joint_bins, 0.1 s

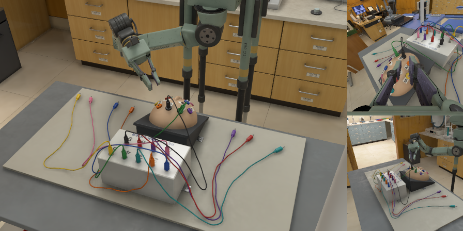R joints 81 72 -54 119 -71 71 -4, 694 -52 206, 53 70 -47, 71 -67 -21, 18. Torso joints 618. Base. Camera 1649 409 896, -73 -30 -62, -37 93 -2

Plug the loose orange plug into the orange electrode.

129 140 124 122 131 140 138 38 128 128 128 128
